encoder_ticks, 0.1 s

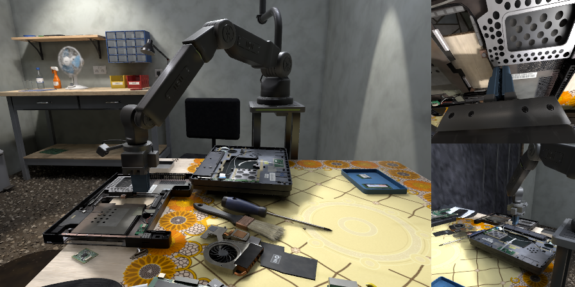R joints -52 71 63 0 46 50, 382 416 745, 0 0 -100, 5 -100 0, 3. Camera 124 1058 1032, 9 -96 -25, -100 -9 -2
1451,2855,2762,2045,2576,2612,3

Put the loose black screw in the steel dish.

1452,2852,2765,2045,2576,2560,5
